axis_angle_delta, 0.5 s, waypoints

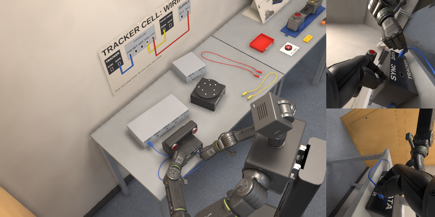R 381 -55 45, 51 -22 -83, 38 92 -1, 0, tips 13 31 105, 14 44 106, 6 37 55, -8 34 50, -18 33 45. L 475 16 91, 36 -49 -79, 17 87 -46, 0, tips 8 -39 101, 18 -40 105, 5 -37 58, -8 -35 51, -18 -34 46. Base. Camera 12 752 1663, 35 -49 -79, -88 -45 -11

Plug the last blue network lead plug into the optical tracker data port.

right position: 0.9 -0.4 0.0; thumb: 0.2 2.1 -0.8; index: 0.4 -2.0 -0.9; middle: 0.0 0.1 -0.2; ring: 0.0 0.1 -0.2; little: 0.0 0.1 -0.2
left position: -0.1 -0.1 -0.9; rotation: 0.87 0.45 -0.21 0.6; thumb: 0.2 0.1 0.1; index: 0.1 0.0 0.0; middle: 0.0 0.0 0.0; ring: 0.0 0.0 0.0; little: 0.0 0.0 0.1
base: 0.0 0.0 0.0
